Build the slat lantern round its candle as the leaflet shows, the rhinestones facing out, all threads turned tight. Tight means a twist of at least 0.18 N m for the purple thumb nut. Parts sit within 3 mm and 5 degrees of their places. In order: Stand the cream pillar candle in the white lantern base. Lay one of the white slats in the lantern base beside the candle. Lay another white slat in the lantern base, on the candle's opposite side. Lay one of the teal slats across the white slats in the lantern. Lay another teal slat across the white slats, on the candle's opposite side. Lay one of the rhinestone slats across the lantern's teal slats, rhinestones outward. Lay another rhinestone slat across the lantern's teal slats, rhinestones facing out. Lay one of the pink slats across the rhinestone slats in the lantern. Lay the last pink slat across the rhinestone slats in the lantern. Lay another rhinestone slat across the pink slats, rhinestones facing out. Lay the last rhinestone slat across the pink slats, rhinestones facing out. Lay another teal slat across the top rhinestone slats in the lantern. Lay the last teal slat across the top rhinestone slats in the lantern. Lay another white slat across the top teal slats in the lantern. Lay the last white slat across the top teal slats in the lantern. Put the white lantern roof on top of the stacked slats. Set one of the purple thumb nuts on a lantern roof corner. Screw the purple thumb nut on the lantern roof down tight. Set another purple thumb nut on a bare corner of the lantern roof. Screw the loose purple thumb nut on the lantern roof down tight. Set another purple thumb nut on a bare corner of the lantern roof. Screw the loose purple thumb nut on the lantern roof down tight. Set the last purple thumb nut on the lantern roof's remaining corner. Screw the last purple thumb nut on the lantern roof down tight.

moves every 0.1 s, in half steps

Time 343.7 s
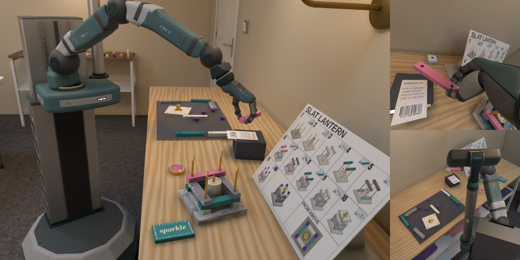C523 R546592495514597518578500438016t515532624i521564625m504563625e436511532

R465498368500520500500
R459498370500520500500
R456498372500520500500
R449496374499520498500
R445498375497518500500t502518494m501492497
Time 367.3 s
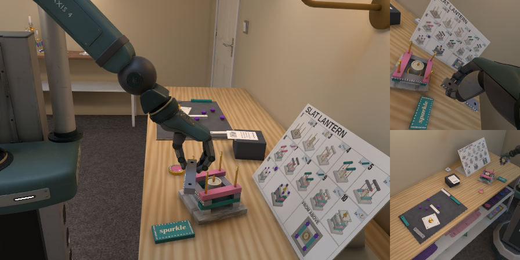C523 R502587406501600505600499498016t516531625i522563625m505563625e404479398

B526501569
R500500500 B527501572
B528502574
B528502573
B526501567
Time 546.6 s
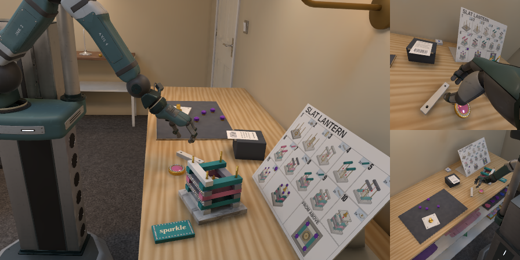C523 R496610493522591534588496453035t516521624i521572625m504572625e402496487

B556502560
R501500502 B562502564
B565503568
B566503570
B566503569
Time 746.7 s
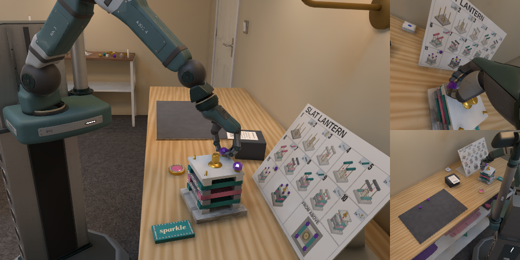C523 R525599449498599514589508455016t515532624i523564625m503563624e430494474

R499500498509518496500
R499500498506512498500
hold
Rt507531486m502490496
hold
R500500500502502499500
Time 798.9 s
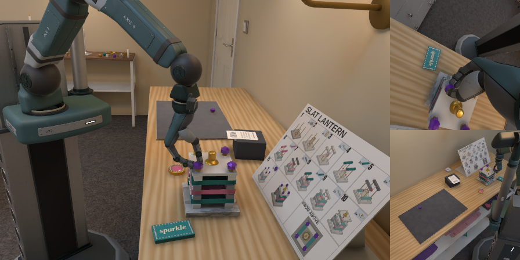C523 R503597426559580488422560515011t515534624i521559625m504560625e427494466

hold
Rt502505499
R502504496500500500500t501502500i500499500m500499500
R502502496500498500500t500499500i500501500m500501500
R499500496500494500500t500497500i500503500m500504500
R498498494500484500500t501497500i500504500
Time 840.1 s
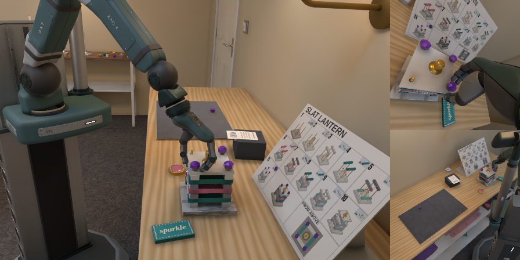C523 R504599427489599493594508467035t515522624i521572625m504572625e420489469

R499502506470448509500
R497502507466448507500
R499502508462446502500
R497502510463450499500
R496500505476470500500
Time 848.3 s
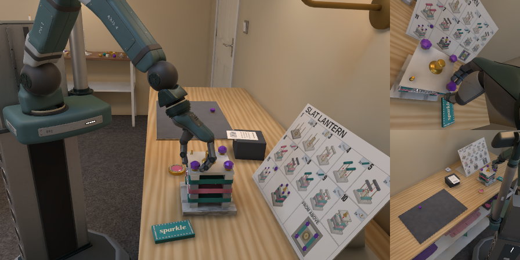C523 R504598427489599492595508469035t515522625i521572626m504571625e420489469

R500502507467446509500t500501500
R499502508465444506500
R496502508460444502500
R496502508459448497500
R498502504473468497500
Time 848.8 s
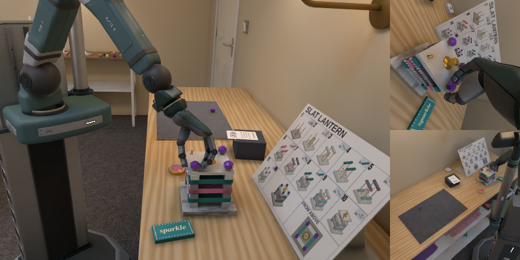C523 R503599428499589455599508514034t515522625i521571625m504571625e418488471

hold
hold
R500500500501500502500
hold
R498500501500500500500
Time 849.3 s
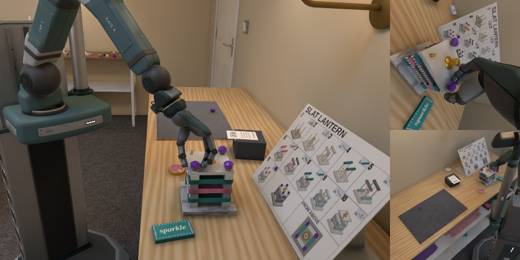C523 R504599428500588453598509516034t515522625i521571625m504571625e418487471

hold
hold
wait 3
R500502500
hold
hold
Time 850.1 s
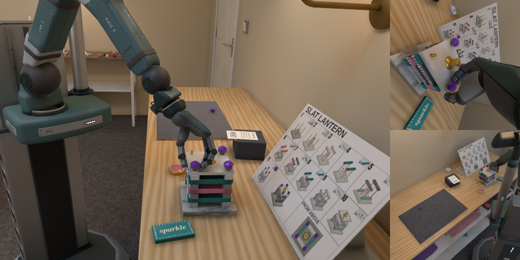C523 R503599428500588453598509516034t515522625i521571625m504571625e418487471

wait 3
Rt500506500i500496500m500495500
hold
Ri500496500m500495500
Rt500505500i500501500m500495500
Rt500505500m500495500
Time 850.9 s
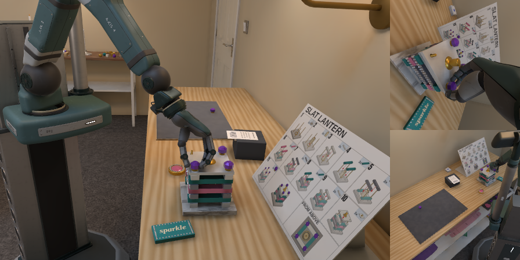C523 R504599428500588453598509516023t515529625i521569625m504565626e418487471

R499500498m501500500
Rt500501499i500499500m500498499
Rt501512496i500491498m500494497
Rt502524491i499484496m500489496
Rt503527489i499482494m501488495
Rt502521492i499487496m501491497
Rt502521492
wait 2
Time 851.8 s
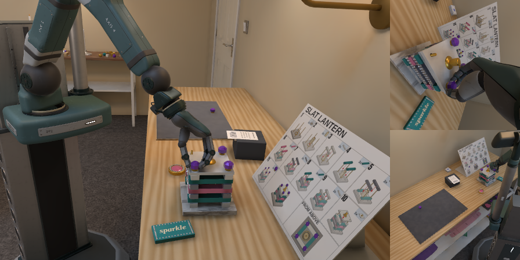C523 R503599428500588453598509516018t515533624i521567625m504564625e418488471

R502500499508508501500
R500500497517518503500
R502498496518522502500t503524490i500485495m501491496
R502498496517522500500t504527489i500483495m501489496
R502498496517522500500t505531486i499482494m500489495
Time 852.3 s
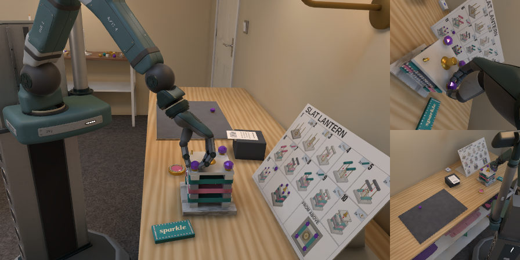C523 R504599428492594467600508501017t513532624i522565625m504563625e419488470

R500498497516522501500i499483494
R500498497514522500500
R501498494513522498500t508531486m501489496
R499498496513522498500
R499498496513522498500
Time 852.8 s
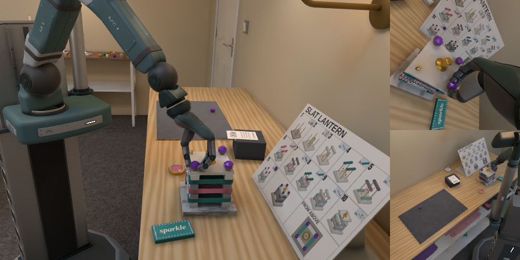C523 R504599428489598482598508482016t510532624i522564624m504563625e420489469

R499498496513522498500
R499498496513522498500t512531486
R499498496513522498500
R499498496510520497500
R499498496506512498500t515532486
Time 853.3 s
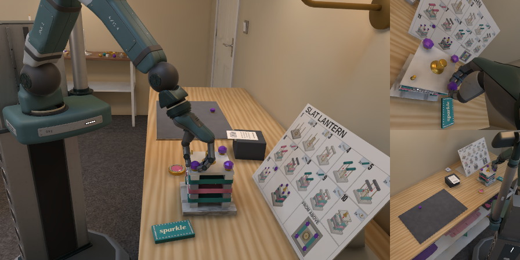C523 R504599428489599495594508466016t508532623i522563624m504564625e420489469

hold
hold
R498498497504508499500t517532486
R499498496506512498500
R499498496506514498500
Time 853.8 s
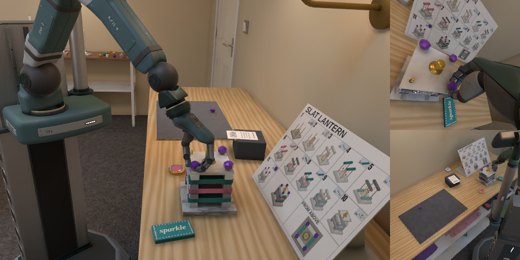C523 R504599427490599498592509461016t508532623i523563624m503564625e420489468

R499498496506512498500t518532485
R500498497503508498500
R499498498502504499500t519533485
hold
Rt520533484i497484494
R500498497500500500500t514525490i498488496m501492497
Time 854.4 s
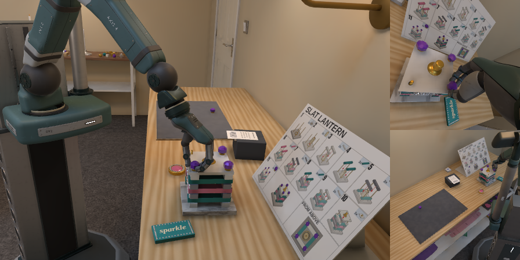C523 R504599427491600501590509457016t509532624i523564624m503563625e420489468

R500496500494488502500t506509498i499496499m500497499
R500496503486476505500t500499500i500501500m500501500
R500496503485472506500t500497500i500503500m500503500
R500498503485472506500t500496500i500505500m500505500
R498498501486476505500t504488500i500512501m501510500
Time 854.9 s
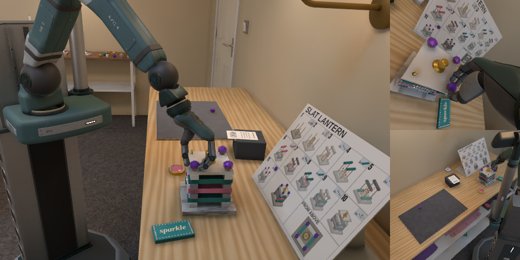C523 R504599428488598487597509476025t509528624i523568624m503568625e420489469

R498500501490482503500t506488500i499509501m501508500
Rt505493500i499503500
Ri499498500m500501500
Ri499498500
hold
R500494500t501500500i499501500
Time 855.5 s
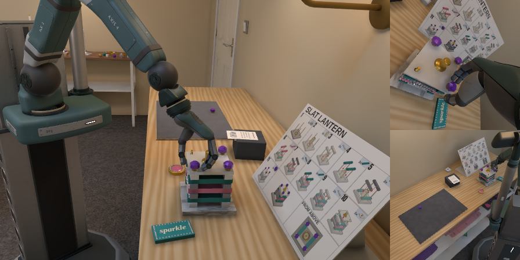C523 R503599428488598483598509481040t514519624i521573625m504574625e420489469

R501472502
R506448508500498500500
R527444535500490500500
R549458566500482500500
R565478588500478500500
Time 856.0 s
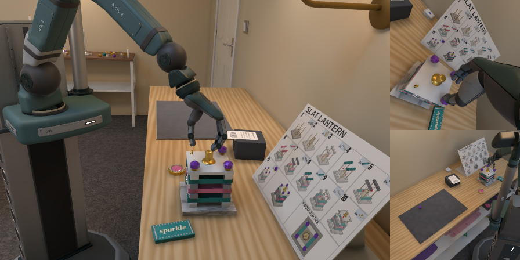C523 R511588437490598482599509490040t515519624i521574625m504574625e417487473

R571492604500476500500
R570498612500474500500
R565502618500476500500
R558502623502476499500
R552500625500476500500
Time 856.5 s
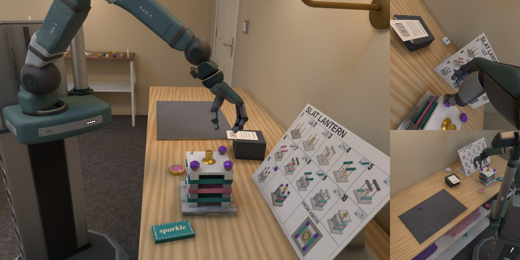C523 R528587467494598480599509513040t515519624i521574625m504574625e426490481

R546500627500476500500
R540500629502476499500
R532502632502476499500
R527504631502478499500
R521524615502480499500
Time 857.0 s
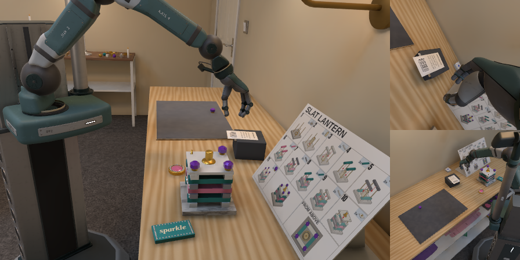C523 R538588500498598479594509534040t515519624i521574625m504574625e433495491

R514546596502484499500
R507566559500490500500
R502570523
R499548506
hold
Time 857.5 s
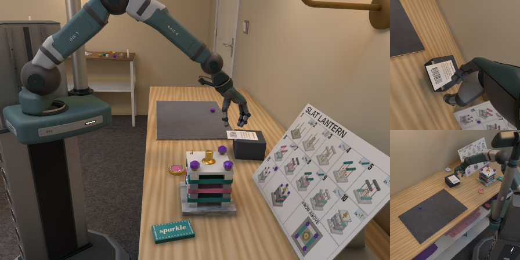C523 R540602511499598479591509540040t515519624i521574625m504574625e440501497

hold
hold
B500500501
B501500508
B502500520
B503500535
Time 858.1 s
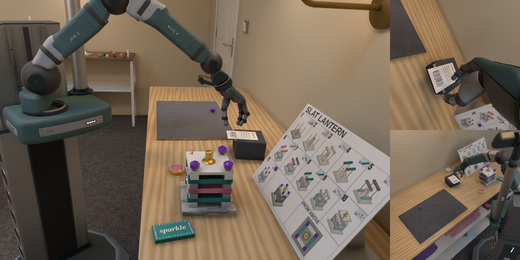C523 R539602515500598479590509542040t515519624i521574625m504574625e440501498

R500500503 B503500548
B504500559
B505500566
R500500500 B506500571
B506500574
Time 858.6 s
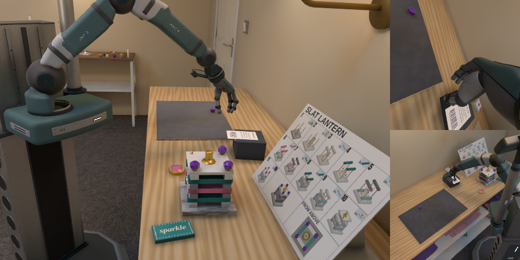C523 R534602550505598480579509561040t515519624i521574625m504574625e441501512

B505500574
B505500570
B505500563
B504500553
B503500541
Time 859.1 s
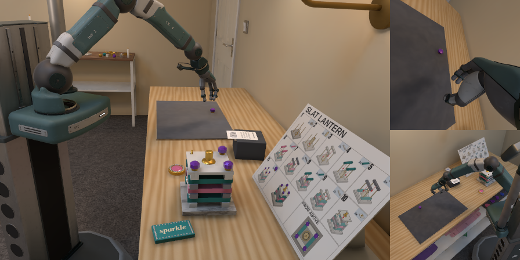C523 R518602587510598481561509579040t515519624i521574625m504574625e438501527

B502500528
R500498497 B502500514
R502500496
hold
hold
